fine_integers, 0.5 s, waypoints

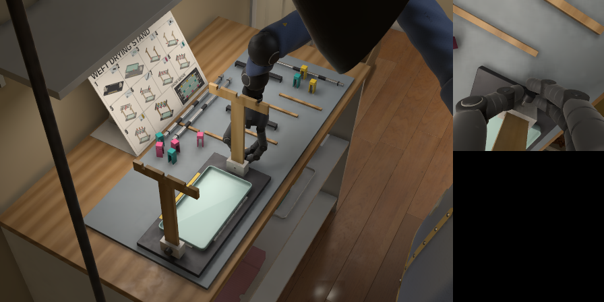R 704 -241 54, 2 19 -98, -95 -30 -7, 8, tips 0 -19 176, 15 5 175, -15 18 178. Base. Camera 248 908 1318, 29 -64 -71, -91 -41 0
70394,-24124,5427,-24067,17489,1440,814,0,-1906,17589,1517,495,17548,-1517,1822,17790,0,0,0

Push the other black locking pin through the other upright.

70390,-24127,5437,-24075,17495,1474,1950,0,-2405,17614,1517,1450,17591,-1517,2348,17824,-2,0,3
